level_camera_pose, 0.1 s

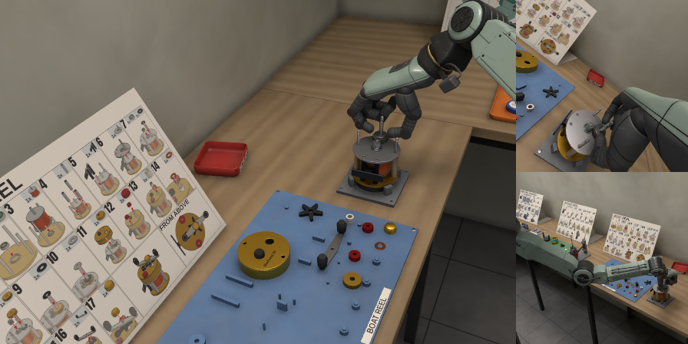R 198 539 823, -5 100 2, -88 -5 48, 12, tips 22 34 129, 23 78 131, 8 53 90, -13 48 80. Base. Camera 635, -5 60 80, 100 8 0
R549635456495600502412495548012t500500500i500500500m500500500r500500500 B500500500

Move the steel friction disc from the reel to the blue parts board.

R549635456495600502412495548006t500505500i500495500
